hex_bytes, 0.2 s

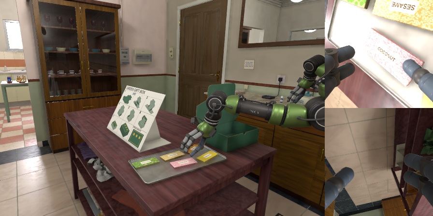R 779 231 1161, -34 92 20, -79 -16 -59, 60, tips 0 -39 145, 12 38 147, -12 38 146. L 115 369 768, -63 74 -24, 51 62 60, 58, tips 0 38 145, 12 -37 147, -12 -37 147. Base. Camera 431, 0 24 97, 100 -1 0

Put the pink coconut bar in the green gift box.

80080080080080080085F8008008008008008008008008007FF80781479474767889D800800800800800800800800800800800800
